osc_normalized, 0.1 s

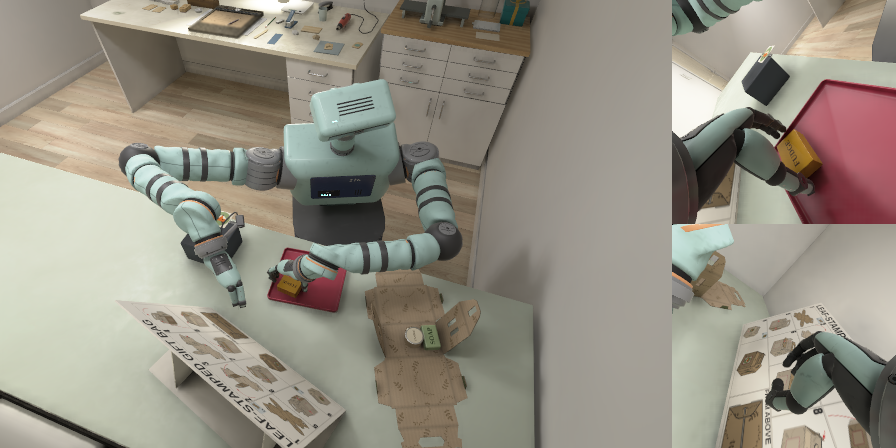R 539 -259 168, 22 10 -97, 88 40 25, 11, tips 14 23 91, 14 56 91, 6 37 62. L 422 -161 36, -1 -3 -100, 48 88 -3, 73, tips 12 3 105, 18 -82 105, 3 -82 106. Base. Camera 941 -102 872, -65 7 -76, 8 100 2

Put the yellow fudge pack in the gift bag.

[0.000, 0.000, 0.000, 0.000, 0.000, 0.000, 0.72, 0.000, 0.000, 0.000, 0.000, 0.000, 0.000, 0.000, 0.000, 0.000, -0.001, 0.000, -0.023, 0.000, 0.000, 0.000, -0.81, 0.000, 0.000, 0.000, 0.000, 0.000, 0.000, 0.000, 0.000, 0.000, 0.000, 0.000, 0.000]
